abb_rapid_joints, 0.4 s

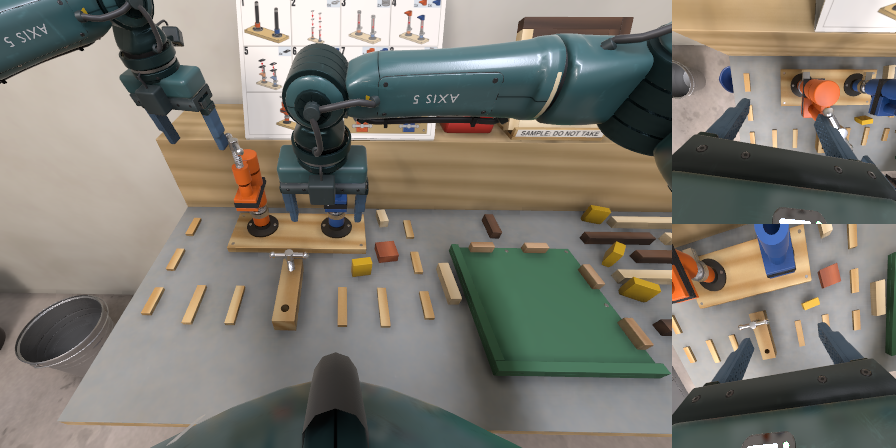R joints 105 13 -96 97 -88 85 85, 447 16 202, 21 -1 -98, -2 -100 0, 91. L joints 105 41 -92 75 -85 89 21, 583 252 260, 19 -6 -98, -24 -97 1, 91. Torso joints 369. Base. Head 0 44. Camera 111 0 501, 72 0 -69, 0 -100 0
T_ROB_R: MoveAbsJ [105.3,12.7,-96.2,96.8,-87.6,84.7,84.9], vmax, fine, tool0;
T_ROB_R: g_MoveTo 90.5;
T_ROB_L: MoveAbsJ [104.7,40.6,-91.7,74.7,-84.8,89.4,20.6], vmax, fine, tool0;
T_ROB_L: g_MoveTo 90.8;
Set_torso [368.6];
Set_base [0.0,0.0,0.0];
Set_head [-0.1,43.9];

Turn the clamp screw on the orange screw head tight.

T_ROB_R: MoveAbsJ [105.3,12.7,-96.2,96.9,-87.6,84.6,85.0], vmax, fine, tool0;
T_ROB_L: MoveAbsJ [105.5,36.2,-93.1,77.6,-84.2,87.8,27.8], vmax, fine, tool0;
Set_base [0.1,0.1,0.0];
